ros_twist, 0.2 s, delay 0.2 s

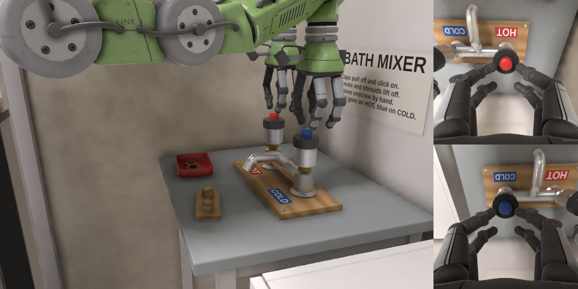R 538 -40 175, 0 0 -100, 0 100 0, 30, tips 18 -23 147, 18 23 147, -18 23 147, -18 -23 147. L 537 119 175, 0 0 -100, 0 100 0, 30, tips 19 24 147, 18 -23 147, -18 -23 147, -18 23 147. Base. Camera 178 -641 341, 24 92 -30, 97 -25 -2

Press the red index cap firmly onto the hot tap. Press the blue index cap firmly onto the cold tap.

right_twist: {linear: {x: 0.000, y: -0.001, z: -0.042}, angular: {x: 0.00, y: 0.00, z: 0.00}}
right_gripper: {position: 0.030}
right_thumb: {thumb_x: 0.000, thumb_y: 0.000, thumb_z: 0.000}
right_index: {index_x: 0.000, index_y: 0.000, index_z: 0.000}
right_middle: {middle_x: 0.000, middle_y: 0.000, middle_z: 0.000}
right_ring: {ring_x: 0.000, ring_y: 0.000, ring_z: 0.000}
left_twist: {linear: {x: -0.001, y: -0.001, z: -0.042}, angular: {x: 0.00, y: 0.00, z: 0.00}}
left_gripper: {position: 0.031}
left_thumb: {thumb_x: 0.000, thumb_y: 0.000, thumb_z: 0.000}
left_index: {index_x: 0.000, index_y: 0.000, index_z: 0.000}
left_middle: {middle_x: 0.000, middle_y: 0.000, middle_z: 0.000}
left_ring: {ring_x: 0.000, ring_y: 0.000, ring_z: 0.000}
cmd_vel: {linear: {x: 0.000, y: 0.000}, angular: {z: 0.00}}
